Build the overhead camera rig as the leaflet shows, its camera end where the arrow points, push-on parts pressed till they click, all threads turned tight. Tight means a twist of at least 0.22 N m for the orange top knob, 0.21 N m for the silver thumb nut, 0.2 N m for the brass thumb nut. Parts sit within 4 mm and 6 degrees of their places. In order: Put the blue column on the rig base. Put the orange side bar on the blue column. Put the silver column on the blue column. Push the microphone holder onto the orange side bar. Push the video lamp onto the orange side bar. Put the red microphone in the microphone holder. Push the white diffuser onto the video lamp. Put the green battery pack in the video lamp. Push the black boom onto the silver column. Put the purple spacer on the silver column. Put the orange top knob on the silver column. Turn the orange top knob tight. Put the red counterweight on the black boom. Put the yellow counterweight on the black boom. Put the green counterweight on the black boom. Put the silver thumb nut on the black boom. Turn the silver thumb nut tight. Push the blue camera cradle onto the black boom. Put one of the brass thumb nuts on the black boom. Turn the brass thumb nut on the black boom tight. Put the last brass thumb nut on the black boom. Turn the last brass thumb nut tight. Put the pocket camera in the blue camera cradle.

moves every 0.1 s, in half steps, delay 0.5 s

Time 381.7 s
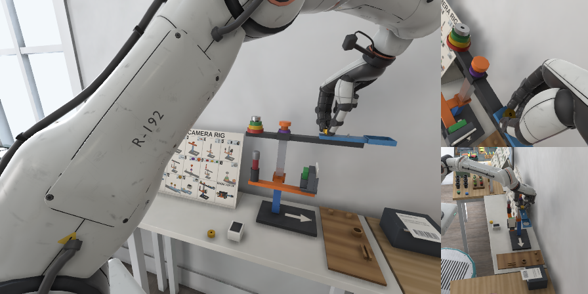C519 R580529397496600501484499599013t528548677i528588678m505577677r486559588l469557579e505474311

Rt484502500i510489500m513509500
Rt492507500i503491500m509501500
Rt501513498i497491499m503493498
Rt506517497i493491498m500489498
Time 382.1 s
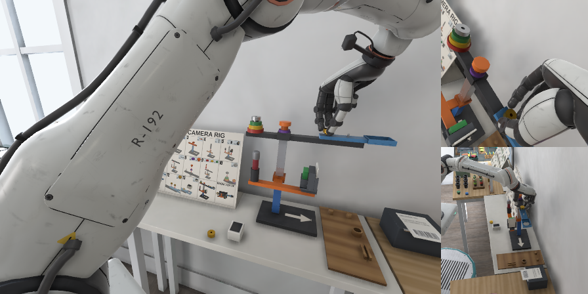C519 R579529397496600501484499599020t531545676i529592677m500580678r486559588l469557579e504474311

Rt510514497i494494498m498489497
Ri495495498
Rt511514497i495495498m496491497
Rt510515495i495495497m495491497
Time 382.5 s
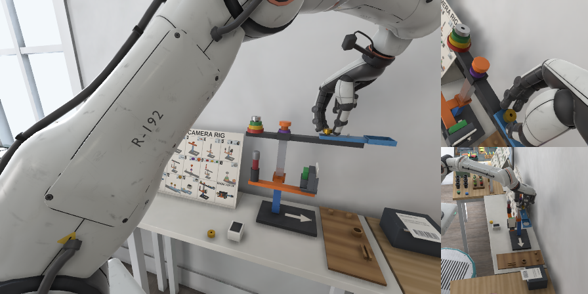C519 R579529397496600501484499599019t512546676i543581677m515592678r486559588l469557579e504474311

Rt510515495i493495497m495490497
Rt510516495i493495497m495490498
Rt509517495i492494497m495489498
Rt508518495i493493497m496490498
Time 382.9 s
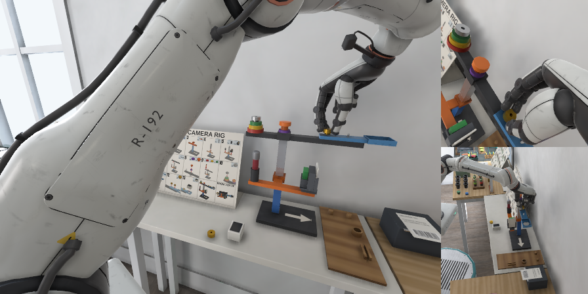C519 R579529397496600501484499599012t514549677i539579678m516586677r486559588l469557579e504474311

Rm498490498
Rt504502499i497501499m498499501
Rt503499499i500504499m496502501
Rt503498499i501505499m495503500
